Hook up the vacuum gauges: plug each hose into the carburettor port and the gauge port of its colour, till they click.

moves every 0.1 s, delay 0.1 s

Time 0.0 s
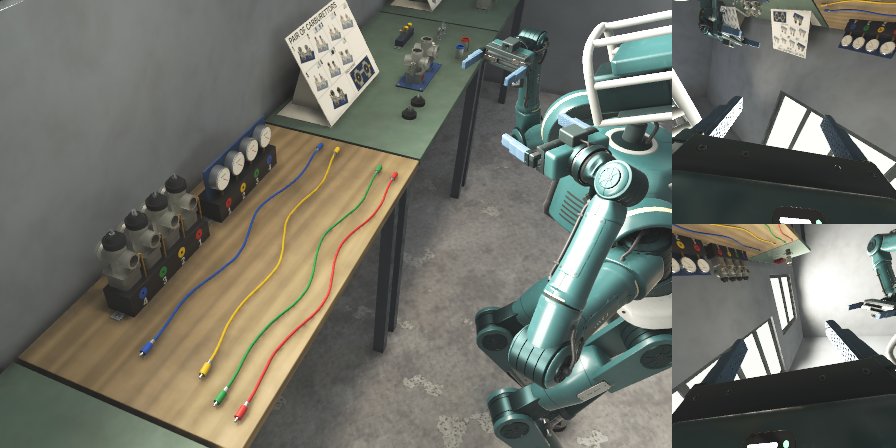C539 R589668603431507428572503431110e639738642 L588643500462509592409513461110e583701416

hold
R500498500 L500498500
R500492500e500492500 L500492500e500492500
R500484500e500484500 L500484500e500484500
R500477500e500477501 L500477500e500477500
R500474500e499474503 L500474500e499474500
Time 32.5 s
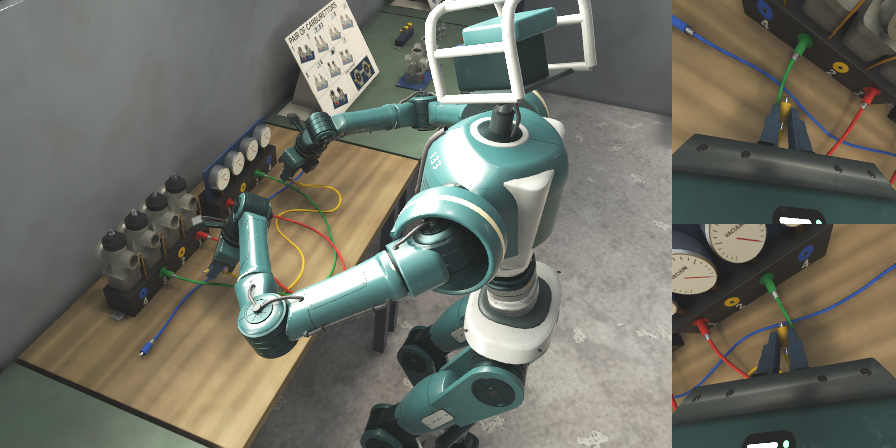C539 R464738588456586527560506580013e554699606 L430738507452587513515493599012e472693427

R479512483499486501500 L490508525502516500500
R483510490499488502500 L490507518502514500500
R487509496499492501500 L492506512501510500500
R491507500499495500500 L493504507500505500500
R495503501 L495502503500502500500
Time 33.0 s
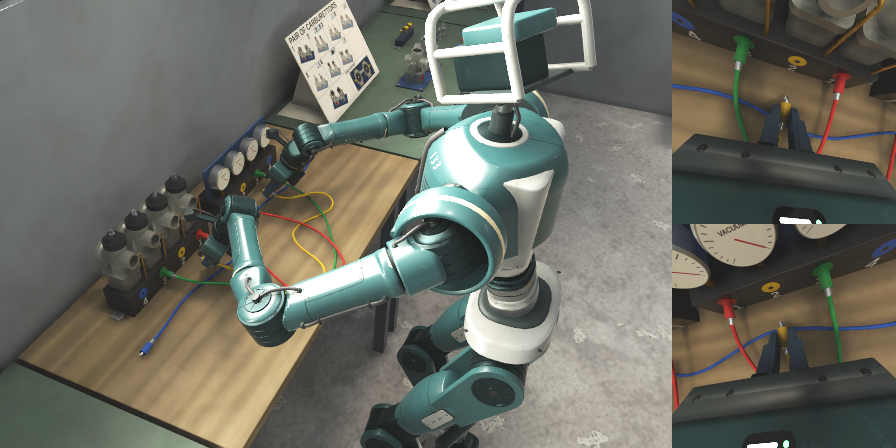C539 R454744581450585515541508591013e550700603 L425742518457586526539491592012e471693432

hold
hold
R500500500
hold
hold
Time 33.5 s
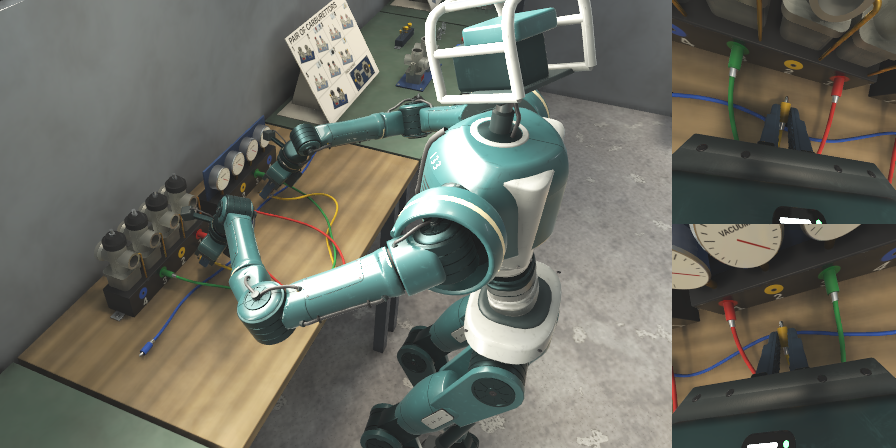C539 R453744582450585514540509591013e550700603 L424742518457586527540491591012e471693432

R493499503501500501500 L493500503500500501500
R486498506 L486500506
R483499507500501501500 L483500507
R483499507500501501500 L484500506501500501500
R486499506 L487499505
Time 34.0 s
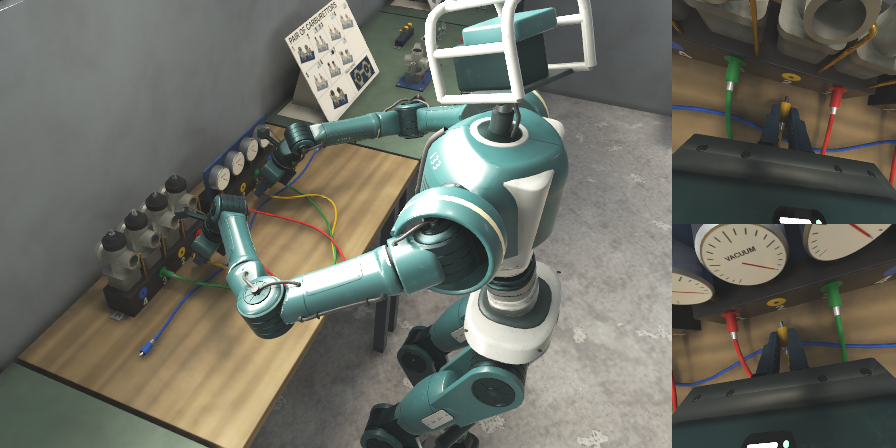C539 R447744584449585515541509591013e546699601 L419743521456586527540491591012e470692436

R490499504 L490499504
R492500503 L492499504
R492500504 L491500504
R490500505 L489500504
R487500506 L487500505
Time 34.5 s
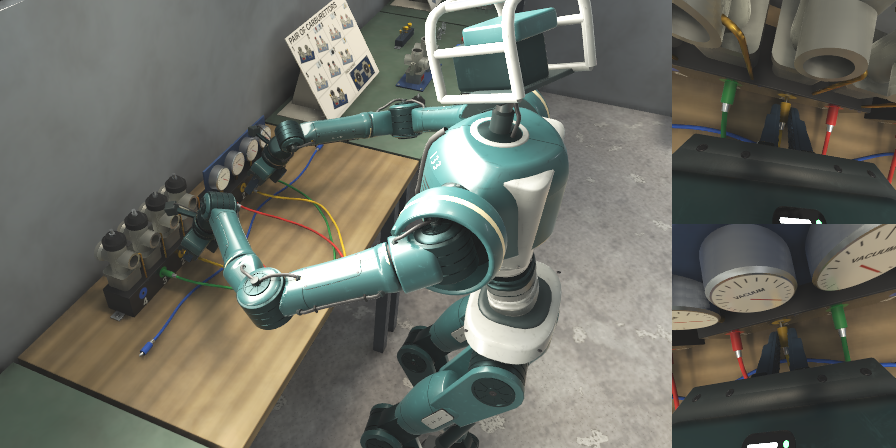C539 R443744586449585515541508591013e543698599 L414742523456586527540491591012e470692440

R484500508 L483500507
R482500508 L481501508
R485500507 L482501507
R485500507
hold
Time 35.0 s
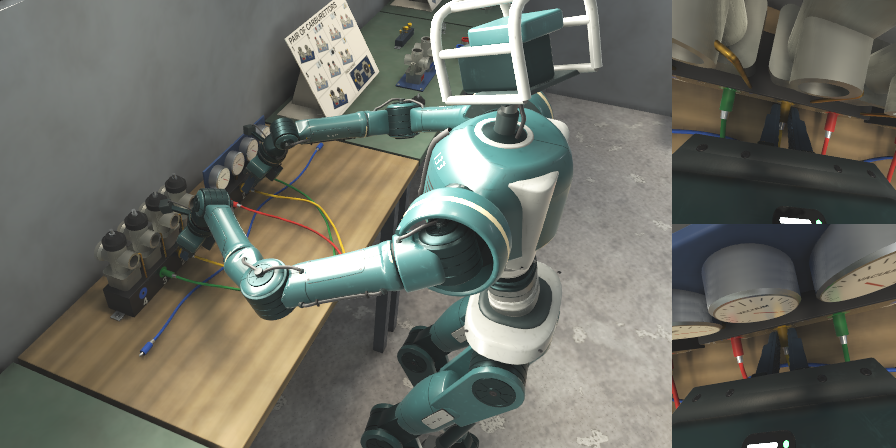C539 R441744587451586514540508591013e540697597 L412742524458587526540492591012e470691444

L485501506
hold
R486500507 L486501506
R493500503 L494501503502500502500
R501500500500500503500 L501500499
R503500499500500502500 L503500499
L502500499500500501500
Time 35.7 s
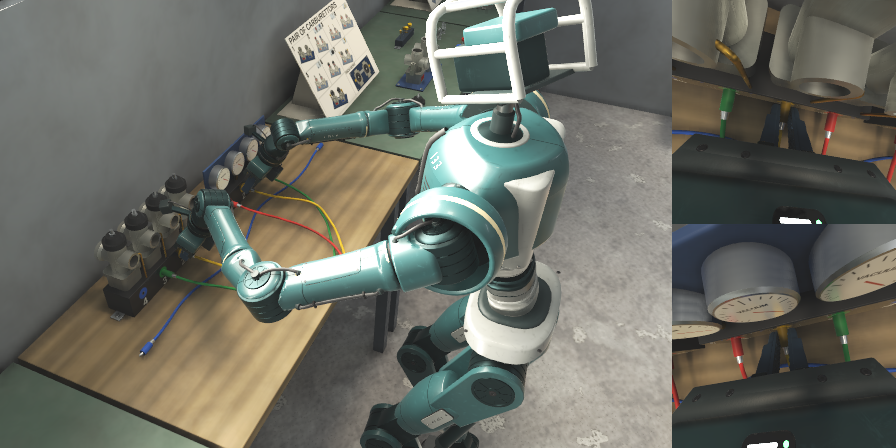C539 R441744587449585514540509591013e542697599 L412742524457586527540491591012e470691441

hold
hold
R502499500500500500518 L502500499500500499518
hold
hold
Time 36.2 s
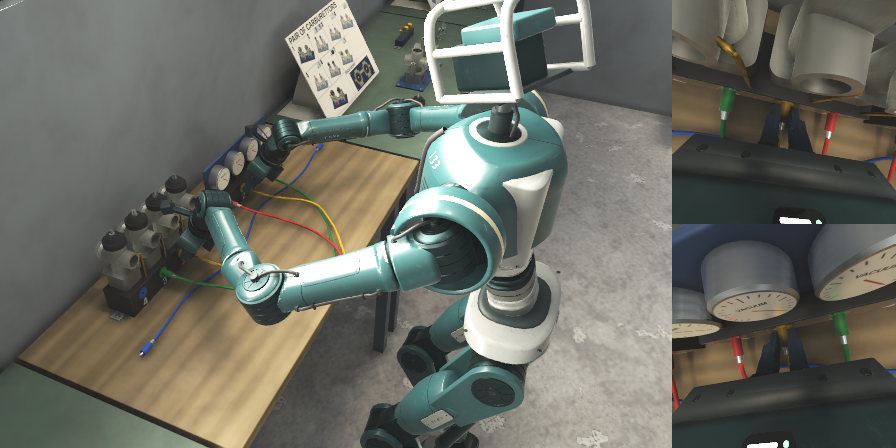C539 R441744587449585514540509591019e543697599 L413742524457586527540491591019e470691441

hold
R500501500
hold
hold
hold
R506493499500502499500 L504492497500499501500
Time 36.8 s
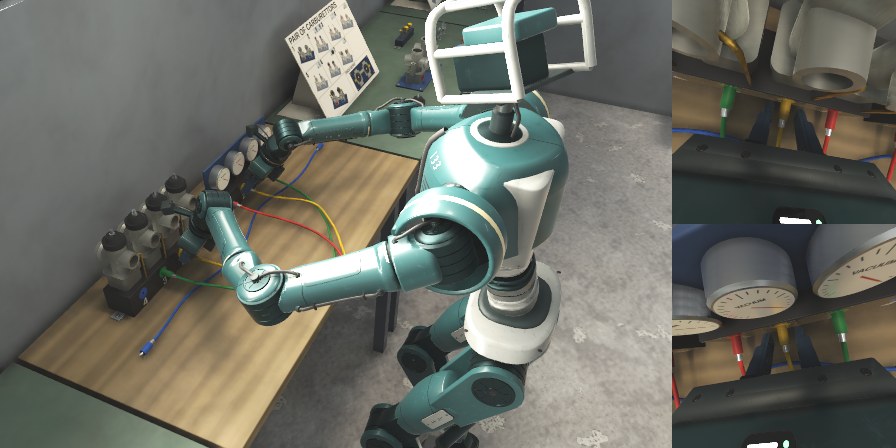C539 R442743587449585514540509591031e543697599 L413742523457586527540491591030e470691441

R512485500500504499500e506499506 L508485492499496501500
R517480506501509500500 L509480485499491500500
R521481512501514499500 L507481480499485500500
R524484520501517499500 L504484475498482500500e501499490
R525487525501518499500 L502488472498482500500e501499489
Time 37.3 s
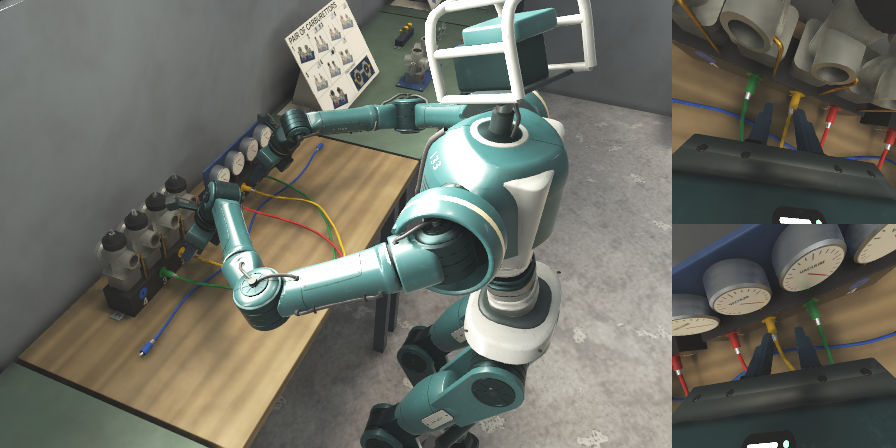C539 R452734591454585525557507582031e547695604 L417733515452586517521493598030e469689435

R527491531501518499500 L500492468498482500500
R527494535500518499500 L497494465498482500500
R528498539500518498500 L495497463499482500500
R528501542501518498500 L492500462499482500500
R526503542501517499500 L491504462498482500500
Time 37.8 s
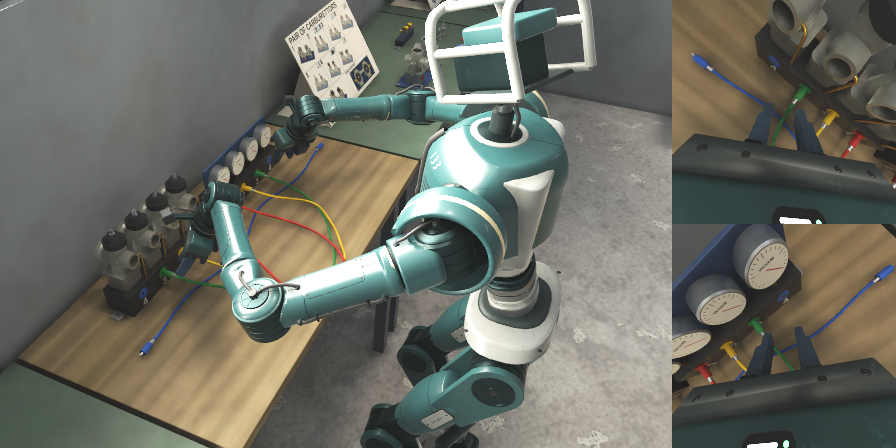C539 R467732610467586539581505558031e556693610 L415731496449586498487495599030e470687427

R525505544501517499500e517500508 L490506462498482500500
R525507544501518499500e515502506 L490507462498482500500
R524509542501518499500 L489508463498483500500
R521510540501517499500 L489510466498483501500
R519511539501518499500 L489512468498482501500
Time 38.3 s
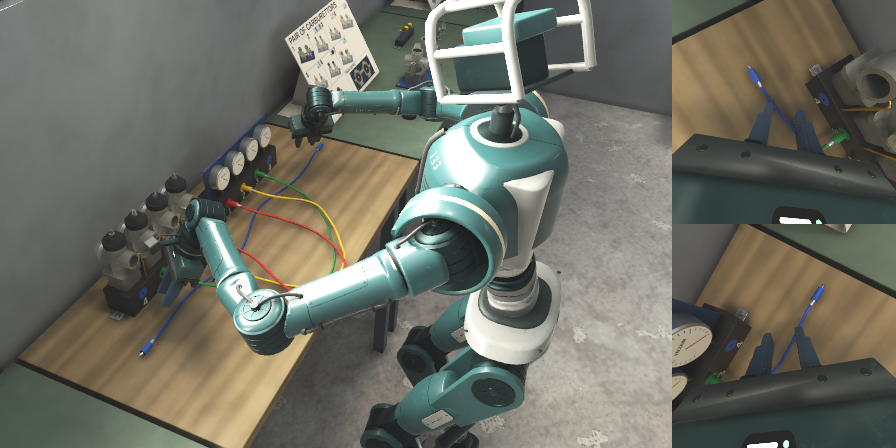C539 R480736633483585549596502528031e564693614 L409735476453586479455498589030e471688422

R516512533501517499500 L491513472499482500500
R514513529501517499500 L491514475499482500500
R511512522501515499500 L493512481498484500500
R507510515501513499500 L495510488498488500500
R504507509501510499500 L497507492499491500500
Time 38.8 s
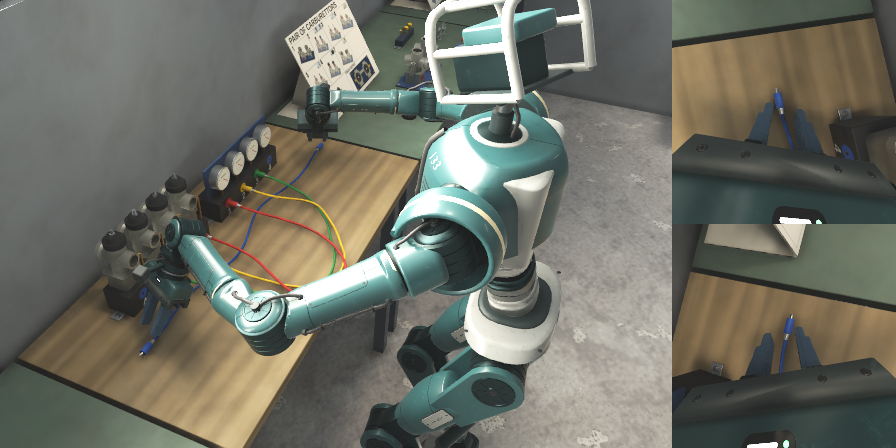C539 R487742647500585553600500499031e562694613 L404741464462585464431500572030e471690424

R502505504500506499500 L498505495500494500500
R500502502500503500500 L499502499500497501500
hold
R500500500 L500500500500500500500
hold
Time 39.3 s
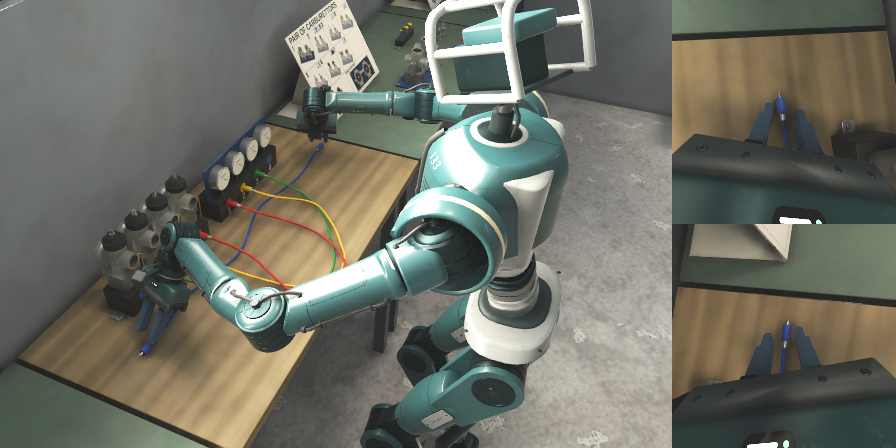C539 R487744648504585553600500493031e560694612 L404743463464585461427500568030e471690426

R500501500 L500501499
R500508503 L498508497
R500516505 L496515494500501499500
R500518504 L496518494500502499500
R500515502 L498515496
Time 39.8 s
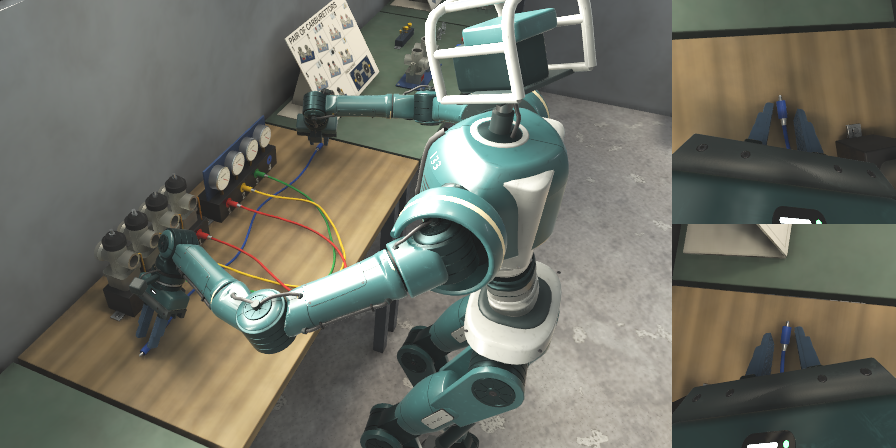C539 R487749650504585553600500493031e560696611 L402748461464585462428500569030e472692426

R500510501 L499510498
R501507501 L499506500
L500503500
hold
hold
R500503500499500500470 L500503500500500499470
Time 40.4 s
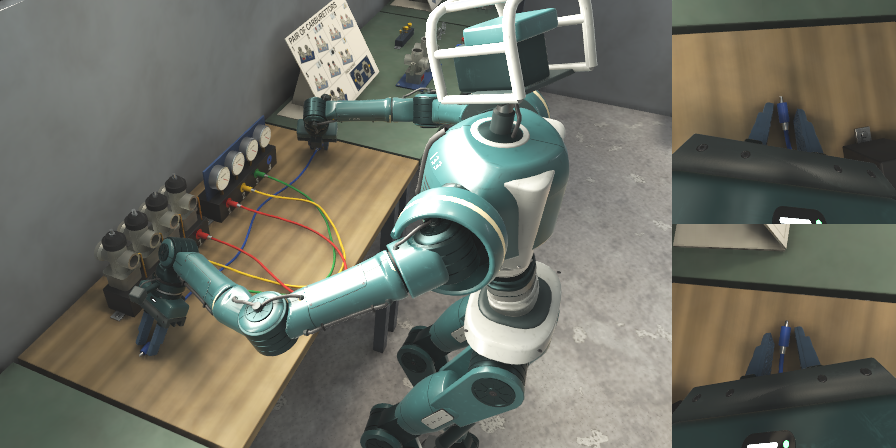C539 R487751650504585553600500493031e559697610 L402750460463585462428500569030e472693426

hold
hold
hold
hold
hold
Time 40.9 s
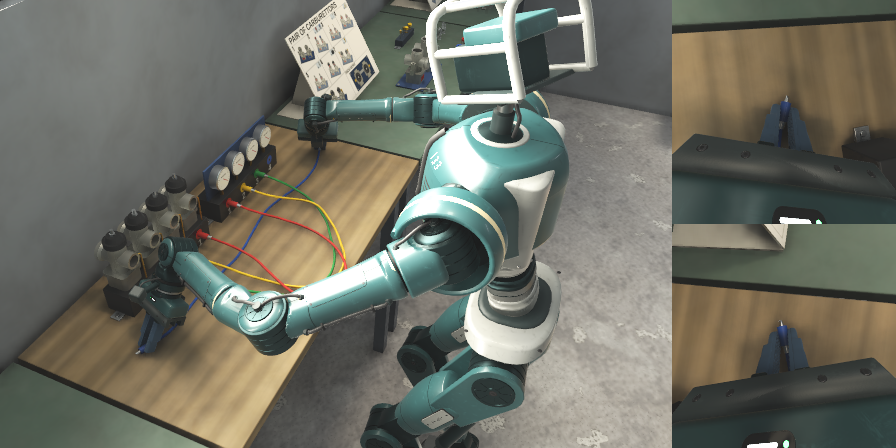C539 R488751650504585553600500493013e560697610 L402750461463585463428499569012e472693426

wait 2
R498494499500498500500 L501495499499502499500
R498486497500495500500 L502487500499504499500
R498480494500490501500 L502480503500509500500
R498480489500485500500 L504479506501515500500
R497483485500483500500 L506482508500518500500e505496481
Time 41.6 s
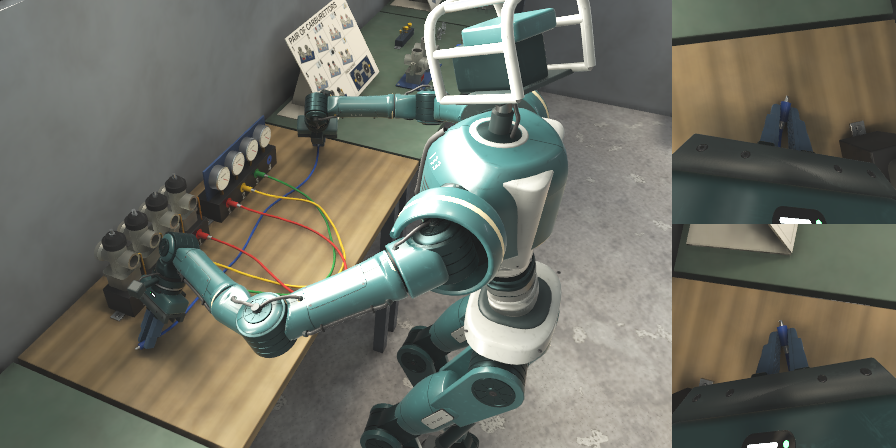C539 R487745648497585553600500504013e564694613 L403744461460585466435500576012e472690421

R496486482500483500500e514499505 L508486509500518500500
R495490479500482500500 L509490510500517500500
R494493477500482499500 L509492512500517500500
R494496475500482499500 L510495513500518500500
R493498474500483500500 L510498514501518499500
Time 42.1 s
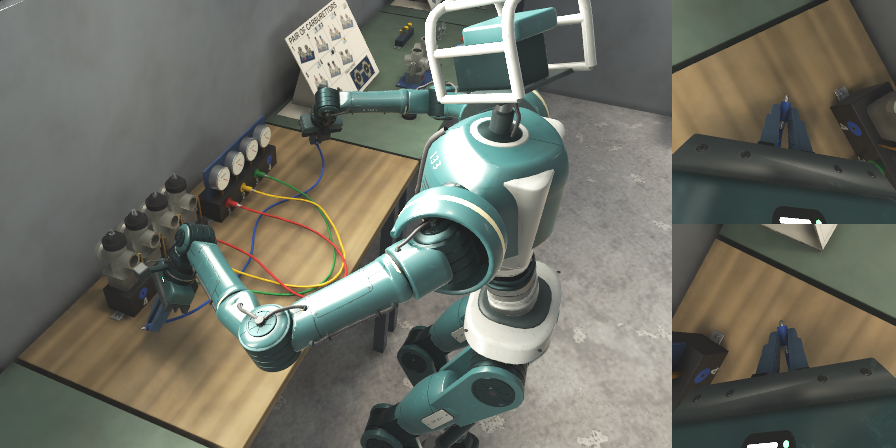C539 R484739637481585549593500537013e570693616 L407738467451585481464500593012e474688413

R493500474500483500500 L510500515501517499500
R491501474499482500500 L510501515500517500500
R490503474499482500500 L509503515500518500500
R490504476500482500500 L507504515500518500500
R489505478500482500500 L505505515501517500500
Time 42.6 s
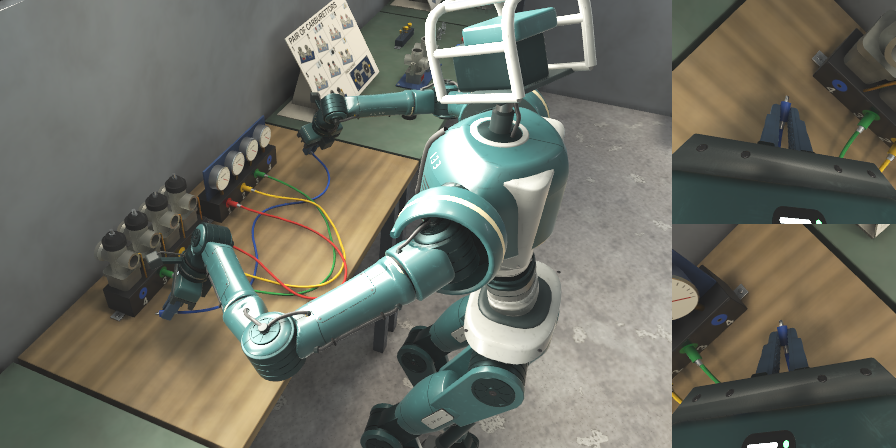C539 R479740623466585540576500565013e572693616 L413738475447585498497500600012e476688409

R488506480500483500500 L503506515501517499500
R487506483500483500500 L500506514500518499500
R486506487500483500500 L497505513500517500500
R487505492499484500500 L495505511501515500500
R488504496500487500500 L495504509501513500500
